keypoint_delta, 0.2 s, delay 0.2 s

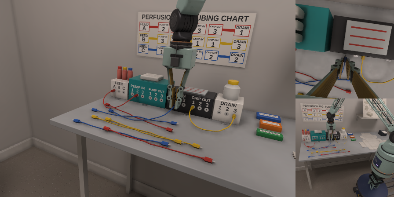R 136 287 808, 0 100 0, 89 0 -45, 11. Base. Camera 343, 2 32 95, 100 -6 0

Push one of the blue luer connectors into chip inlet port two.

R504500508509500495489500505 B500500500
